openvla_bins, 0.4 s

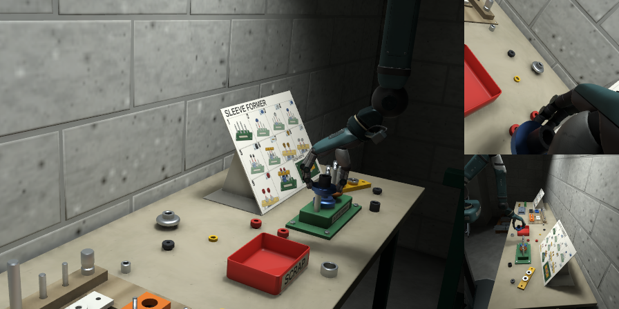R 212 68 1195, -6 95 29, -95 -15 29, 50, tips 16 15 124, 24 79 125, 6 80 125. Base. Camera 555, 6 -95 -29

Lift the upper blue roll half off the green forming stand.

125 197 129 128 117 126 94 128 128 128 128 128 128 128 128 128 128 128 128
